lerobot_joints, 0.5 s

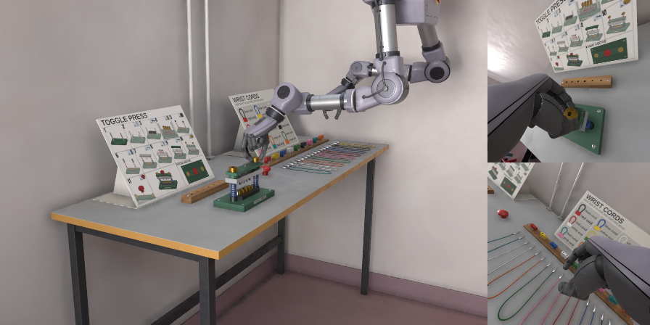R joints -23 22 119 31 -58 -5, 352 -299 182, -4 13 -99, 96 26 0, 13, tips 15 27 125, 22 67 126, 5 43 74, -11 40 66, -27 38 59. L joints -16 5 100 -23 -59 52, 367 365 131, -1 0 -100, -75 -66 1, 19, tips 16 -28 124, 22 -62 125, 5 -63 125, -12 -40 58, -27 -38 54. Torso joints 674. Base. Camera -412 1809 496, 48 -85 -23, -87 -49 0
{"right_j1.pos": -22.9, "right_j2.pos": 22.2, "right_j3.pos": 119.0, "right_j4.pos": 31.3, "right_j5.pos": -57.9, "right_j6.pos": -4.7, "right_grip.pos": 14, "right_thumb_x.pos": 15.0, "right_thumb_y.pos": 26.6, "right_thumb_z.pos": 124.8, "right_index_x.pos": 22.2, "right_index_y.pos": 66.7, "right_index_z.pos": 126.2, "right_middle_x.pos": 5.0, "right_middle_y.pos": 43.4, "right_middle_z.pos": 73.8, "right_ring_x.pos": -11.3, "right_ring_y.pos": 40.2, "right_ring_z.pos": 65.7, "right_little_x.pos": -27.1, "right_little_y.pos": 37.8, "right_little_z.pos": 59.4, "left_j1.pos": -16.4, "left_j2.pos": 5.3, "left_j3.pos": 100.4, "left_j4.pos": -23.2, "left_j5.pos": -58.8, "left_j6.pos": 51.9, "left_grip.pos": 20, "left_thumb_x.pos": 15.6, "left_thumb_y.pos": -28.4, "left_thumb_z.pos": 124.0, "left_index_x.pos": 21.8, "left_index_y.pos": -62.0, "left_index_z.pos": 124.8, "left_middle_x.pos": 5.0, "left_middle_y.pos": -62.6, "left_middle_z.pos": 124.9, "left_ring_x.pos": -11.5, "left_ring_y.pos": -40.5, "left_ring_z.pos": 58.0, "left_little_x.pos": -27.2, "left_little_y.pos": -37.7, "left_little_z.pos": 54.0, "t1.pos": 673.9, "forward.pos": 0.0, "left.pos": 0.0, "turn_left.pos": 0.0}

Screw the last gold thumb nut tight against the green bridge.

{"right_j1.pos": -22.9, "right_j2.pos": 22.1, "right_j3.pos": 119.0, "right_j4.pos": 31.1, "right_j5.pos": -57.9, "right_j6.pos": -4.8, "right_grip.pos": 14, "right_thumb_x.pos": 14.9, "right_thumb_y.pos": 26.7, "right_thumb_z.pos": 124.8, "right_index_x.pos": 22.5, "right_index_y.pos": 66.7, "right_index_z.pos": 126.2, "right_middle_x.pos": 5.0, "right_middle_y.pos": 43.4, "right_middle_z.pos": 73.9, "right_ring_x.pos": -11.5, "right_ring_y.pos": 40.2, "right_ring_z.pos": 65.8, "right_little_x.pos": -27.3, "right_little_y.pos": 37.7, "right_little_z.pos": 58.9, "left_j1.pos": -19.5, "left_j2.pos": 27.9, "left_j3.pos": 105.1, "left_j4.pos": 39.5, "left_j5.pos": -48.9, "left_j6.pos": -22.1, "left_grip.pos": 4, "left_thumb_x.pos": 15.7, "left_thumb_y.pos": -41.3, "left_thumb_z.pos": 120.0, "left_index_x.pos": 21.8, "left_index_y.pos": -55.9, "left_index_z.pos": 123.0, "left_middle_x.pos": 5.0, "left_middle_y.pos": -56.7, "left_middle_z.pos": 122.8, "left_ring_x.pos": -11.6, "left_ring_y.pos": -43.4, "left_ring_z.pos": 55.5, "left_little_x.pos": -27.3, "left_little_y.pos": -39.3, "left_little_z.pos": 51.3, "t1.pos": 673.8, "forward.pos": -0.1, "left.pos": 0.1, "turn_left.pos": 0.0}
